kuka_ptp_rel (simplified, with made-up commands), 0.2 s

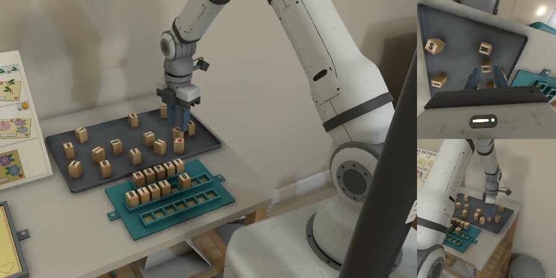R joints -11 42 100 0 39 77, 603 109 59, -1 0 -100, -91 -42 1, 34. Torso joints 482. Base. Camera -284 480 670, 73 -38 -57, -43 -90 5

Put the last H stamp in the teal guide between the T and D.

PTP_REL {A1 0.01, A2 1.14, A3 0.10, A4 -0.01, A5 -1.24, A6 0.00}
